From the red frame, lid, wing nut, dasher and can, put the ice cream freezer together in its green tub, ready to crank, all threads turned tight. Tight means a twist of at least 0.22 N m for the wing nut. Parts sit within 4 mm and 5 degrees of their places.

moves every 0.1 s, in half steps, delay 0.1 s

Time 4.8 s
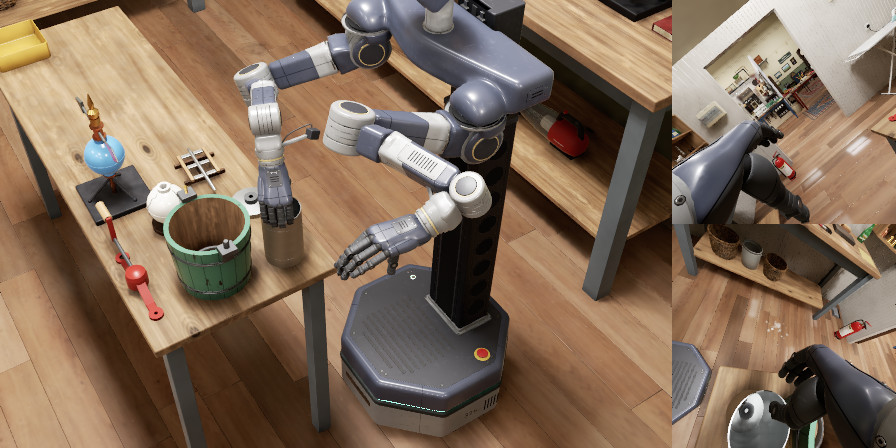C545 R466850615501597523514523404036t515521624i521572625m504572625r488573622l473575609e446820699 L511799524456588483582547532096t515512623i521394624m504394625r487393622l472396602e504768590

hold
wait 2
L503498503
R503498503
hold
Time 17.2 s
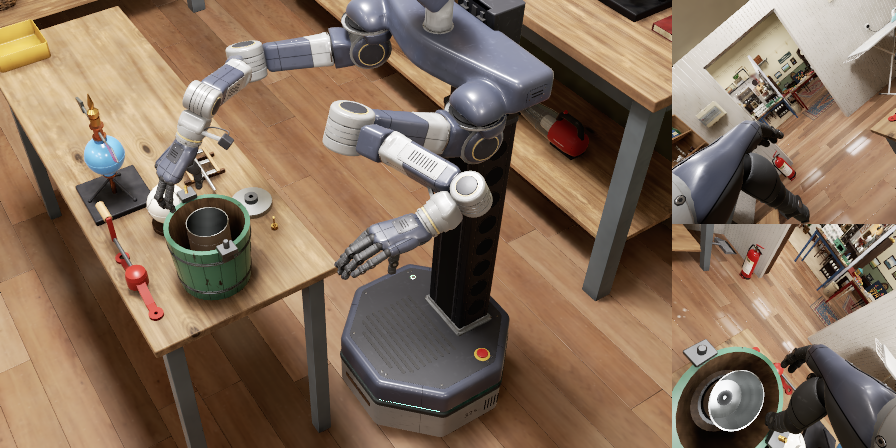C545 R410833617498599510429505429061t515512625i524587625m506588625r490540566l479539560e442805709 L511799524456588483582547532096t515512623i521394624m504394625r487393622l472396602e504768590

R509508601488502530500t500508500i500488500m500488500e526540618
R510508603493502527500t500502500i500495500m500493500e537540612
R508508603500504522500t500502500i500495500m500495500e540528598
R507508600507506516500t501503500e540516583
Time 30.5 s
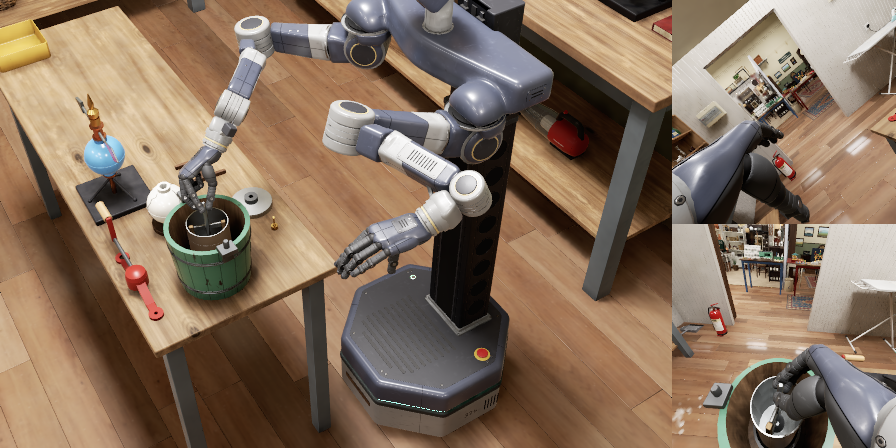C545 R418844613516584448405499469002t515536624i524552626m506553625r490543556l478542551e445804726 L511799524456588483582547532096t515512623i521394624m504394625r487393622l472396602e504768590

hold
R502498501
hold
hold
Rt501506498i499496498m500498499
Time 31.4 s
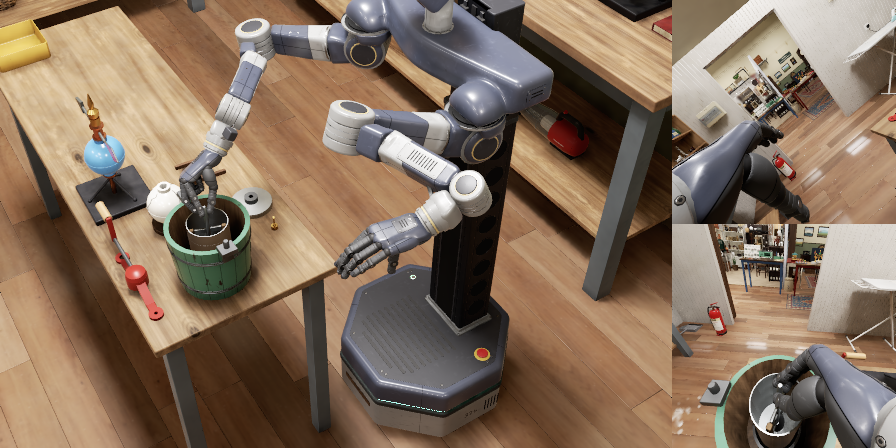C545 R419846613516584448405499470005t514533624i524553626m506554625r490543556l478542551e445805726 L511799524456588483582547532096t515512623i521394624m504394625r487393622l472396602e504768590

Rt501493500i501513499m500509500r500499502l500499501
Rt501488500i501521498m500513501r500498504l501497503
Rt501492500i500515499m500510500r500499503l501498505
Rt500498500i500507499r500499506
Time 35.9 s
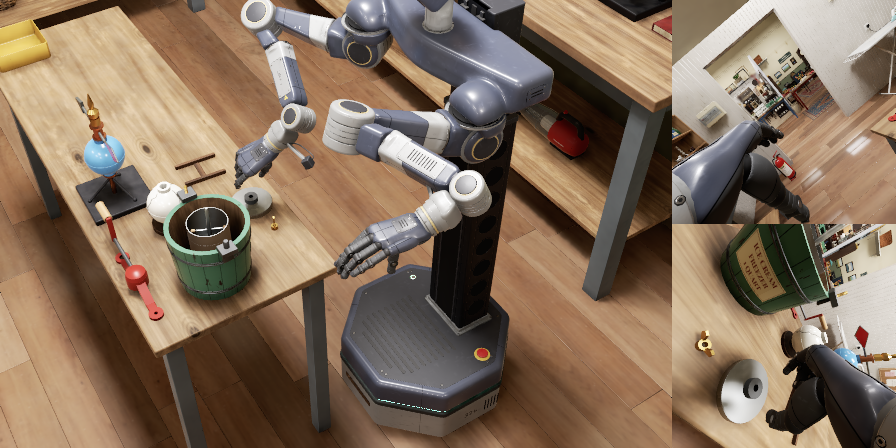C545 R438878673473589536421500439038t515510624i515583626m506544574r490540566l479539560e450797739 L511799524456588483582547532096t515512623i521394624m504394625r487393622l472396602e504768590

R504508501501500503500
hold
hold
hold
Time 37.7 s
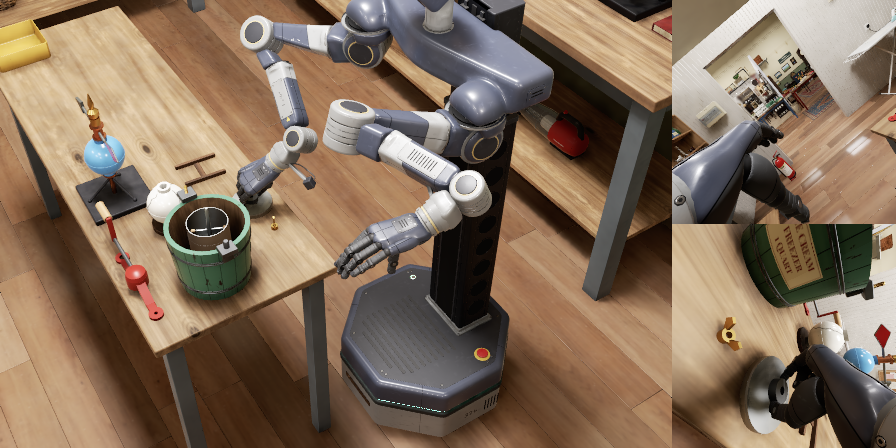C545 R438892673471588537421500439019t515522625i515569626m506544574r490540566l479539560e449808735 L511799524456588483582547532096t515512623i521394624m504394625r487393622l472396602e504768590

Rt501516496i502481495m500500497r500500497l500500497
Rt502522494i504477492l501500497
Rm500500497r500500497
Rt501522494m500500497r500500497l501501498
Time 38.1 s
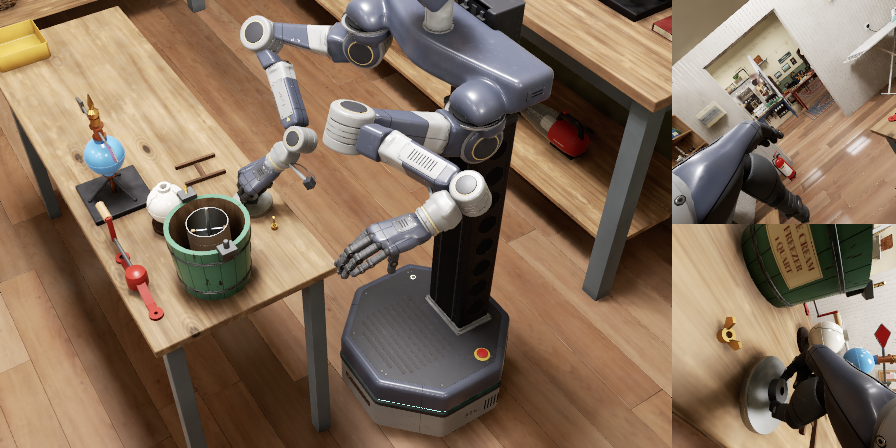C545 R437892673471588537421500439017t515523624i516566625m506544571r490540563l479539557e449808735 L511799524456588483582547532096t515512623i521394624m504394625r487393622l472396602e504768590

Rt501522494i502479493m500500497l500500498
Rm500500497r500500497l500500498
Rm500500497r500500497l500500498
hold
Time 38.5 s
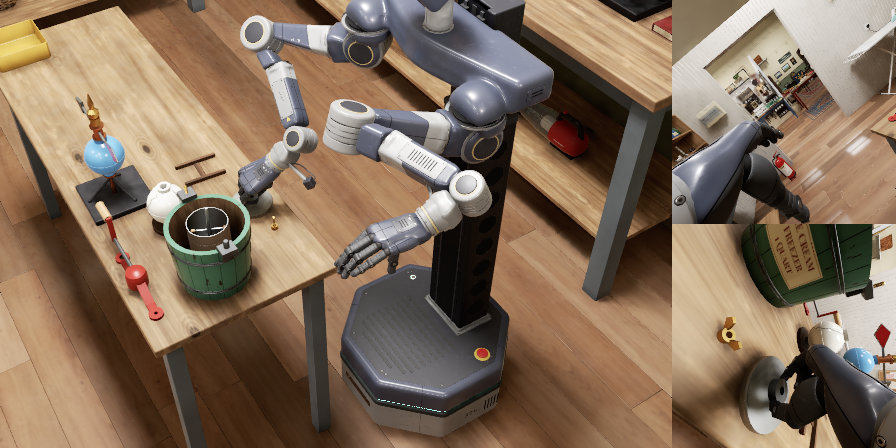C545 R438892673471588537421500439017t515523624i515566625m507544568r490540560l479540554e449808735 L511799524456588483582547532096t515512623i521394624m504394625r487393622l472396602e504768590

Rt502522494m500500497r500501497l500501498
hold
R500494500
R502466501500496500500m500501498r499501499l500501499
R502434501500492500500
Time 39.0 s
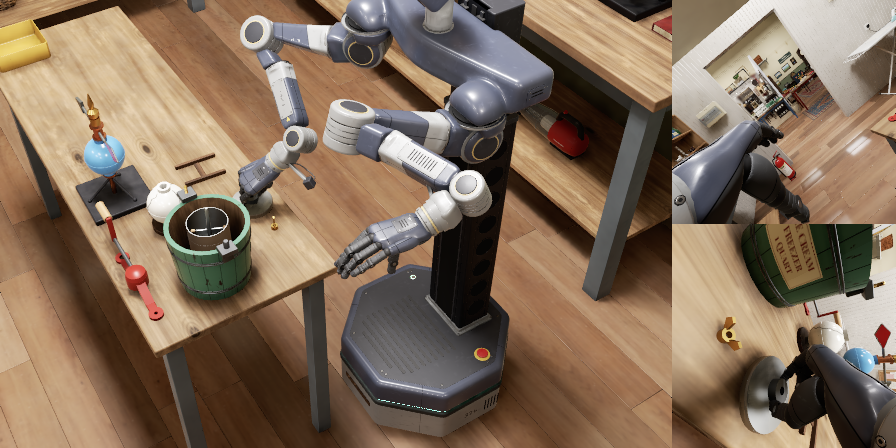C545 R437892673471588537421500439017t516523624i515566625m507544564r491541557l479541552e449807735 L511799524456588483582547532096t515512623i521394624m504394625r487393622l472396602e504768590

R503410499500486500500e503424520
R502398494500482500500t500522494r500502499e506408522 Le499500502
R499398482500480500500e510406513
R494404467500478500500e511414504
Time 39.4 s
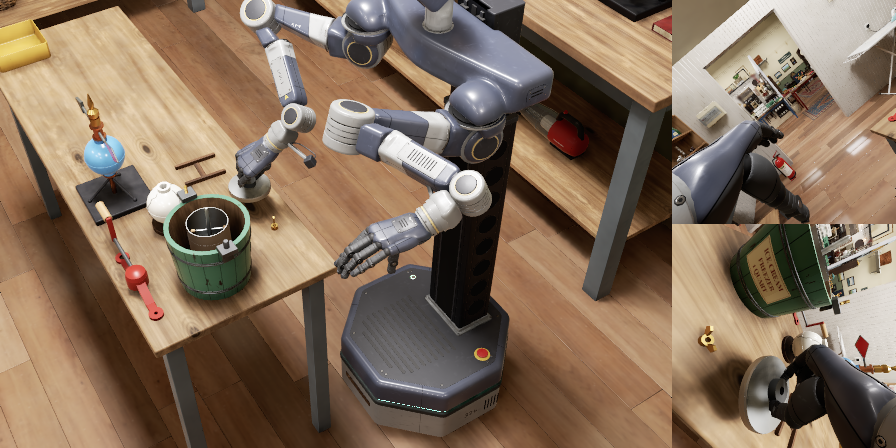C545 R437874672468588534427500431017t516523624i515566625m507545563r490542556l478542551e450792740 L511799524456588483582547532096t515512623i521394624m504394625r487393622l472396602e504768590

R492410451500476500500e510442502
R489416442500478500500e504486500
R484420438500480500500e497506497
R481424434500480500500e490514483
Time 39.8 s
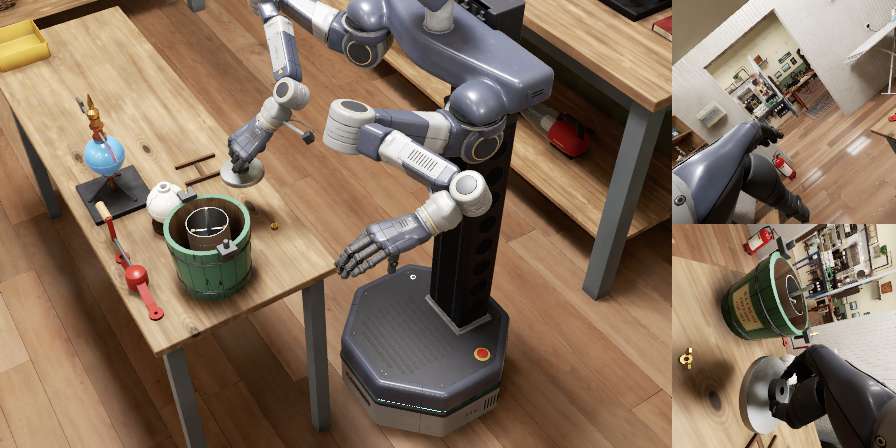C545 R435854662463588528440500420017t516523624i515566625m507545563r490543556l478542551e452780741 L511799524456588483582547532096t515512623i521394624m504394625r487393622l472396602e504768590

R483426430499478502500e486508471
R484428429499478502500e482510469
R484428429500480500500e482502460
R484430429500480500500e485484453
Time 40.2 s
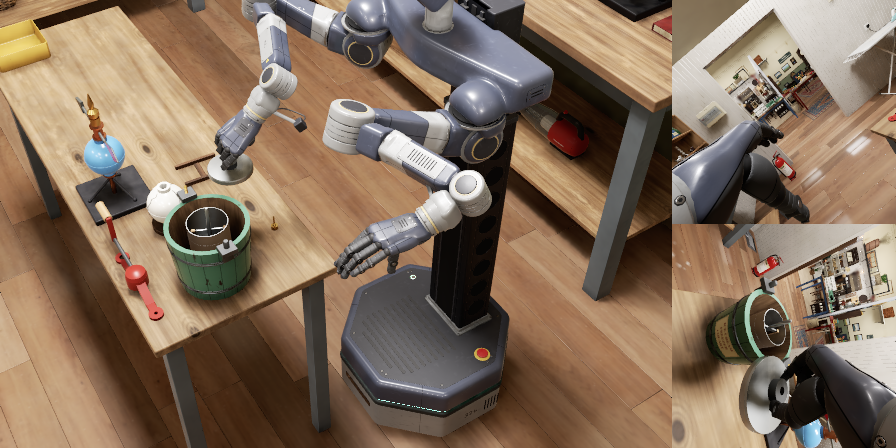C545 R430836645458588521455500411017t516523624i515566625m507545563r490543556l478542551e448782733 L511799524456588483582547532096t515512623i521394624m504394625r487393622l472396602e504768590

R482428428499478502500e485492453
R481428430499478502500e483506450
R484432429500478500500
R482438426500476500500
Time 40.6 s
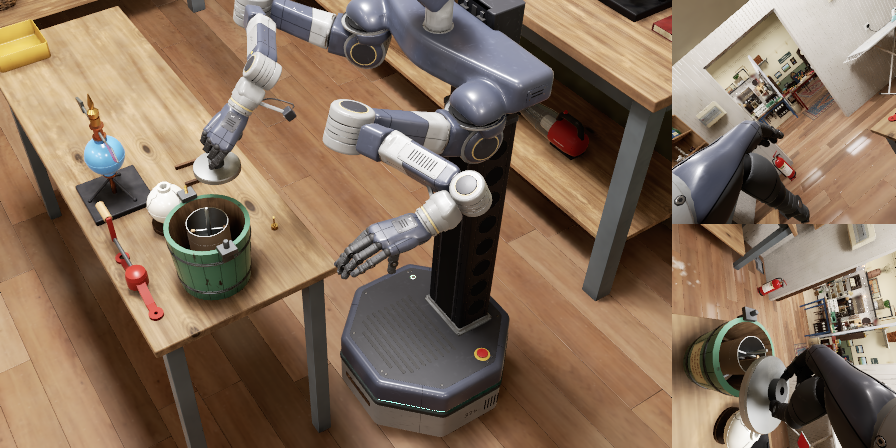C545 R426823631455588515468500405017t516523624i515566625m507545563r490543556l478542551e445781725 L511799524456588483582547532096t515512623i521394624m504394625r487393622l472396602e504768590

R482458426497472501500
R482488432497468501500
R489536459499470502500
R497576486500476500500e494552504
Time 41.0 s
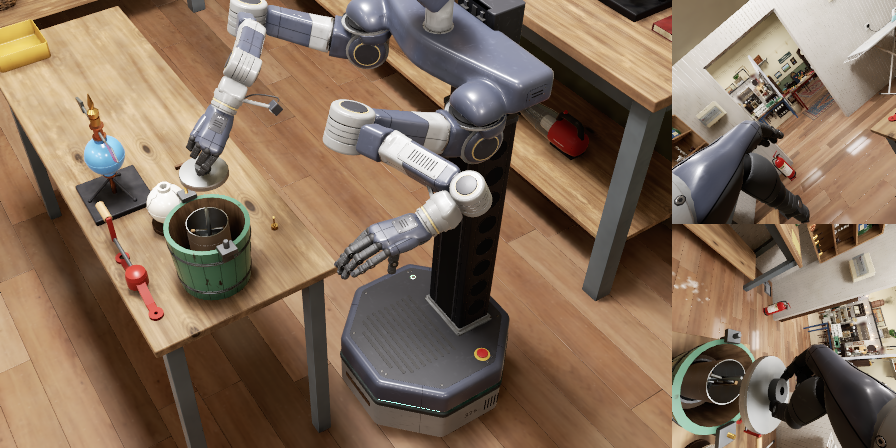C545 R421814614454588506489500401017t516523624i515566625m507545563r490543556l478542551e443781714 L511799524456588483582547532096t515512623i521394624m504394625r487393622l472396602e504768590

R499582502500482500500e497550512
R502564505499488502500e499540513
R503534503
R504510501
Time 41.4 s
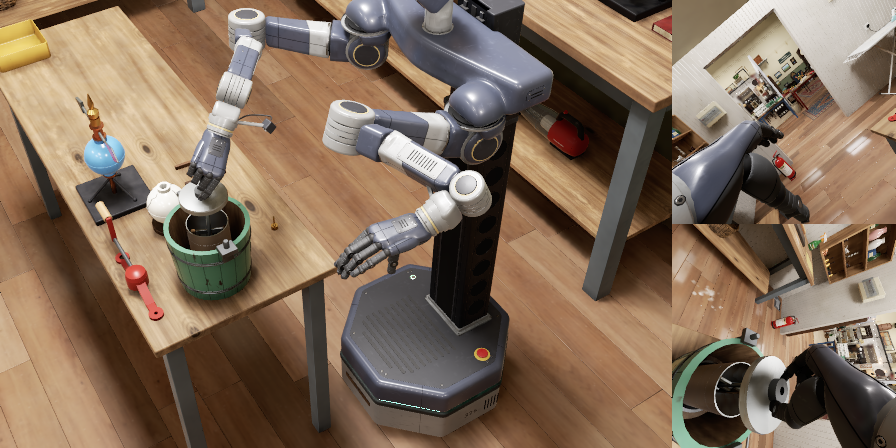C545 R420830612453588499503501400017t515523624i515566625m507545563r490543556l478542551e442791715 L511799524456588483582547532096t515512623i521394624m504394625r487393622l472396602e504768590

hold
hold
hold
R503514497
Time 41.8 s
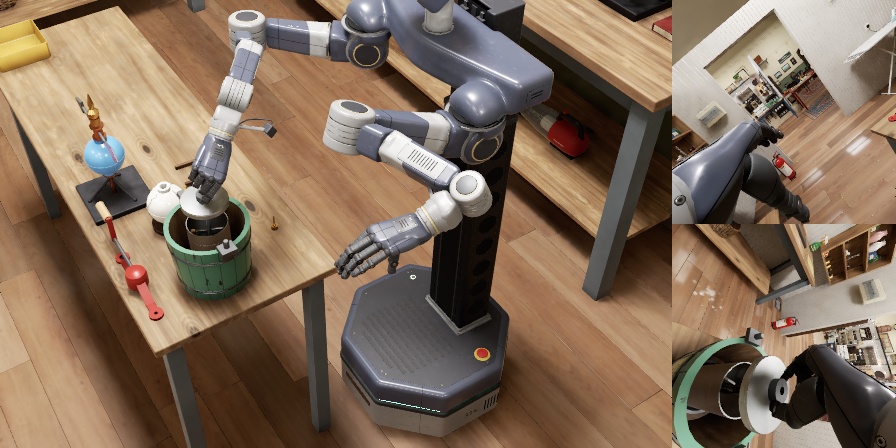C545 R421832612453588499503500400017t515523624i515567625m507545563r490543556l478542551e442792716 L511799524456588483582547532096t515512623i521394624m504394625r487393622l472396602e504768590

R507532492499500497500
R507536494
R502528501
R498522506
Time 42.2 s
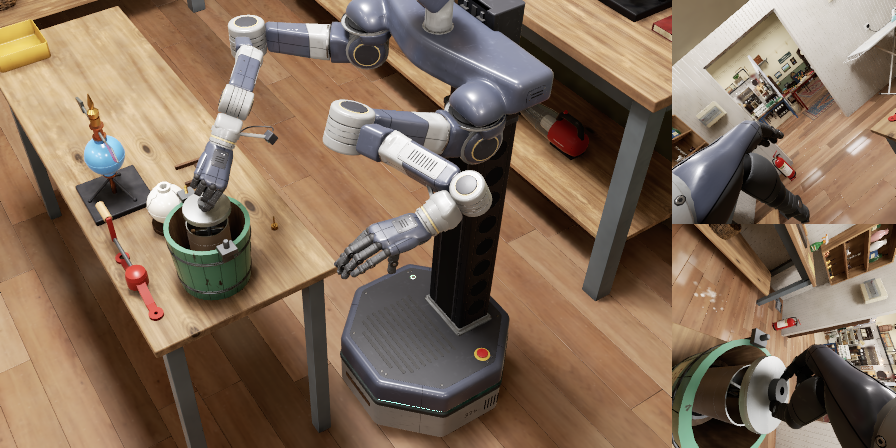C545 R421838610454589498503500400017t515523624i515567625m507545563r490543556l478542551e442796715 L511799524456588483582547532096t515512623i521394624m504394625r487393622l472396602e504768590

R495520507
R496522505e501510503
R499526504e501508498
R501526503
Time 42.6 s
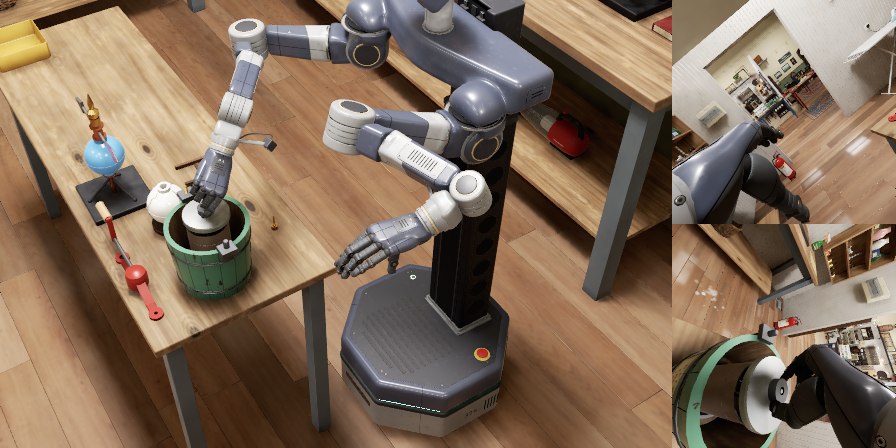C545 R420843611454589498503500400017t515523624i515567625m507545563r490543556l478542551e442799716 L511799524456588483582547532096t515512623i521394624m504394625r487393622l472396602e504768590

R503522503
R504518501
R502516501
R502508501
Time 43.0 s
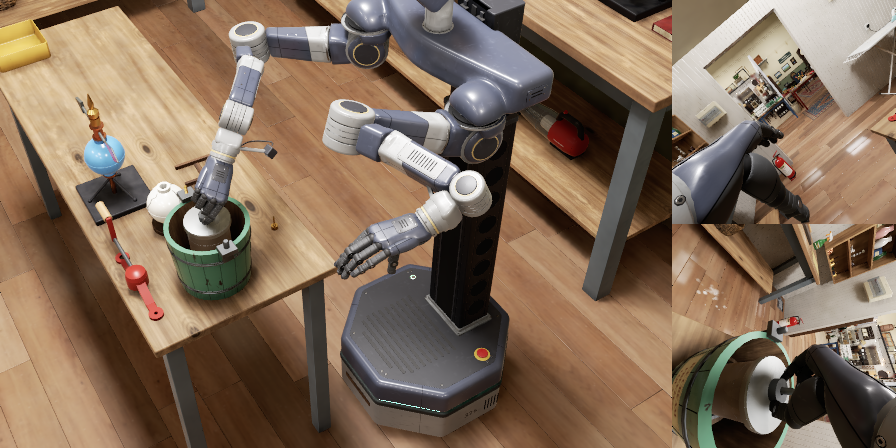C545 R420849611454589498503500400017t515523624i515567625m507545563r490543556l478542551e442802716 L511799524456588483582547532096t515512623i521394624m504394625r487393622l472396602e504768590

hold
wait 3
R501502503t500511498i502489498
Rt501500500i500499500
Rt500498500i500501500
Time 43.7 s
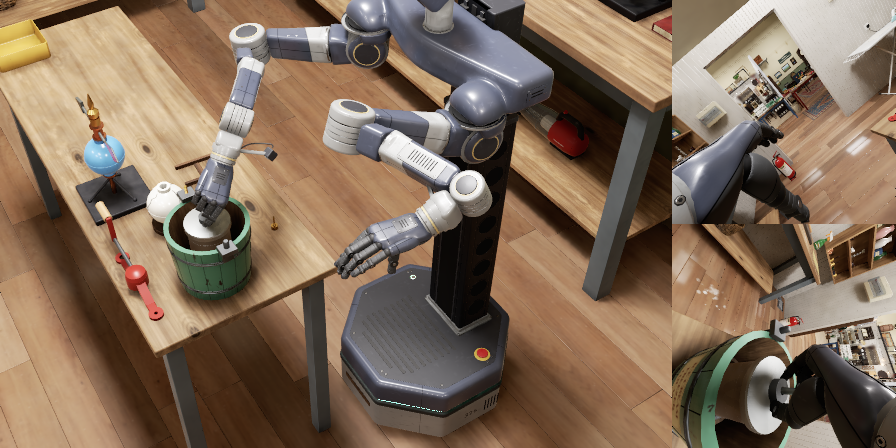C545 R420850611454589498503500400018t515523624i515567626m507545563r490543556l478542551e443802716 L511799524456588483582547532096t515512623i521394624m504394625r487393622l472396602e504768590

R502502501t500497500i500502500
Rt500497500i500503500
Rt500493500i500510500m500499503r500499502l500499501
Rt501487500i501516500m500499507r500496503l500499504
Rt501487500i501516499m500498507r500499505l500499503
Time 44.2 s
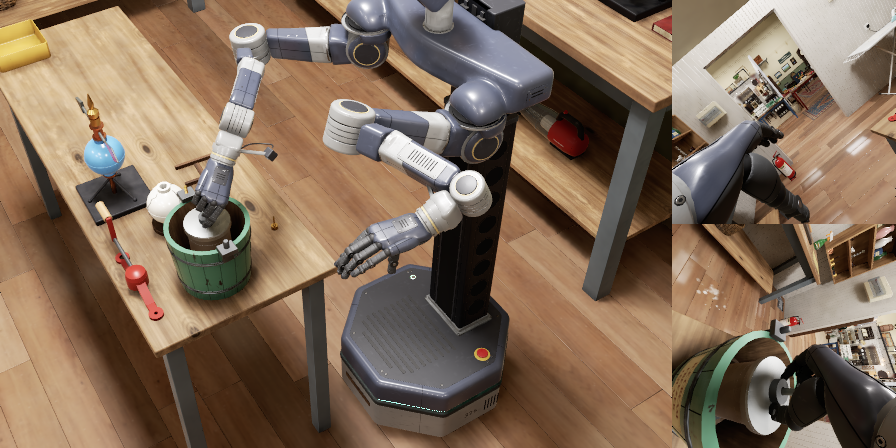C545 R420850611454589498503500400024t514518624i515571626m507545563r490543556l478541551e443802716 L511799524456588483582547532096t515512623i521394624m504394625r487393622l472396602e504768590

Rt501490500i501512499m500499507r500499503l501499505
Ri500503500m500500505r500501505l501499504
R502482501t500501500i499497501l501499504
R502454501t500505500i500495500m500501502l500500502
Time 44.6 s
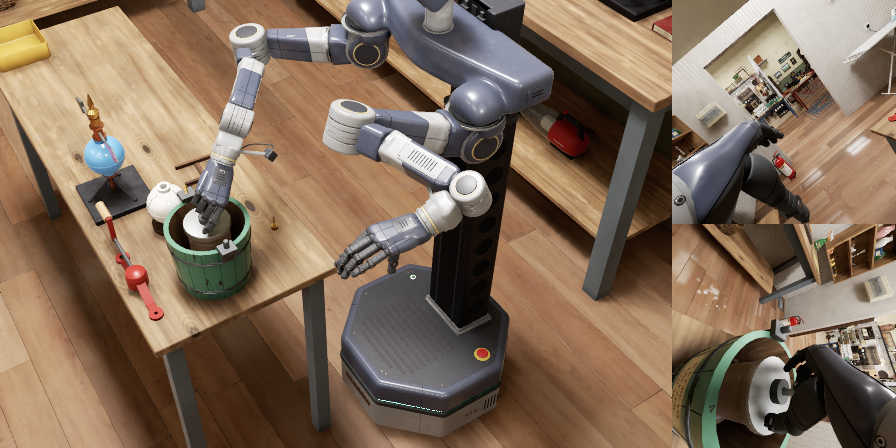C545 R420850611454589498503500400045t515505624i516588625m507543572r490541562l478540557e443803716 L511799524456588483582547532096t515512623i521394624m504394625r487393622l472396602e504768590

R502434501t500506500i500496500r500500502l500500501e496458499
R502430501l500500501e497456492
R504444501
R504474501r500499501
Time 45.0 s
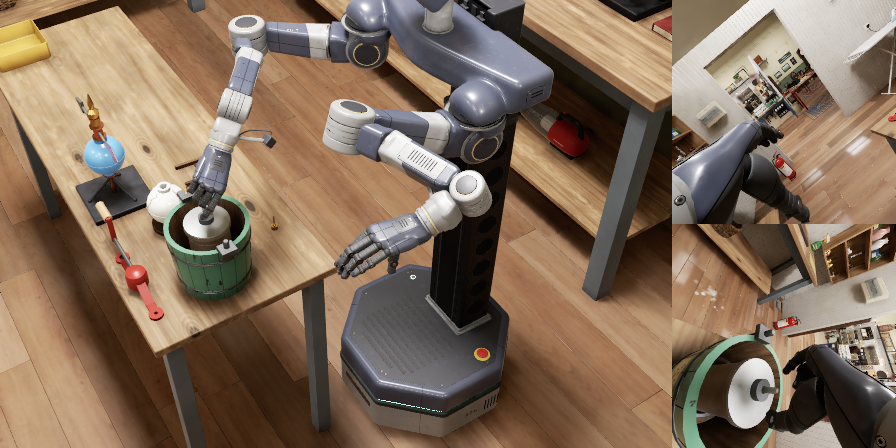C545 R420838611454589498503500400038t515510624i515583625m507544574r490541565l478539559e442795716 L511799524456588483582547532096t515512623i521394624m504394625r487393622l472396602e504768590

hold
hold
hold
R502472501
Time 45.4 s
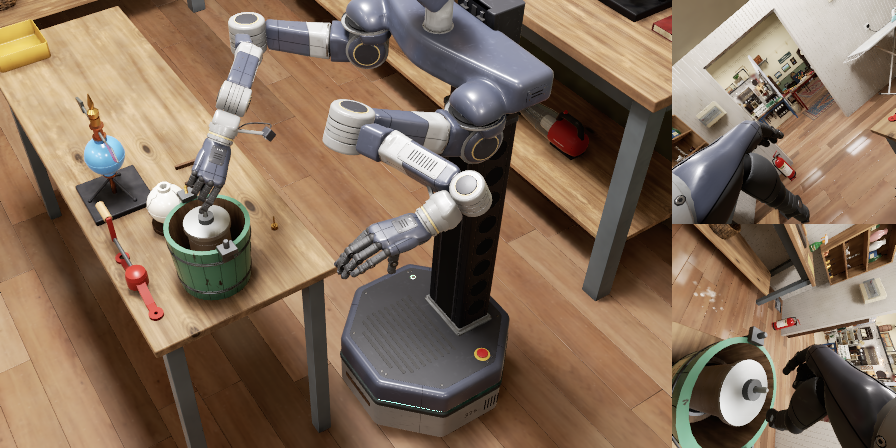C545 R420835611454589498503500400037t515511624i515583625m507544574r490540566l478539560e442794716 L511799524456588483582547532096t515512623i521394624m504394625r487393622l472396602e504768590

R502446501
R502440501
R502450501
R502470501
